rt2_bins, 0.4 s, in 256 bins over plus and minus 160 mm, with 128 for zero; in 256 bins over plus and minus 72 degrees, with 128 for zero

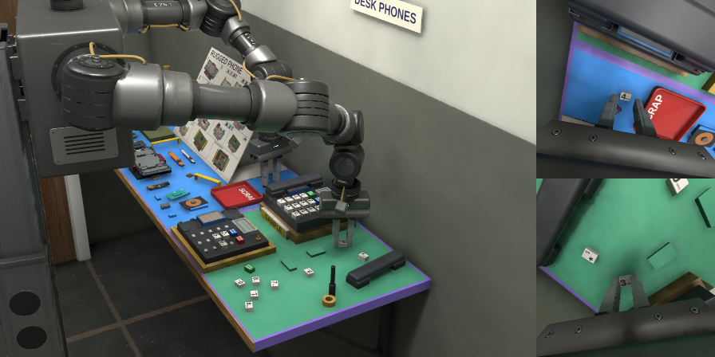R 598 -106 19, 0 0 -100, -96 27 0, 19. L 519 204 41, 0 0 -100, -94 -34 0, 28. Base. Camera 27 -1367 881, 26 85 -45, 96 -30 0

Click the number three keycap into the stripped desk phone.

0 98 128 157 128 128 159 255 128 128 128 128 128 128 191 128 128 128
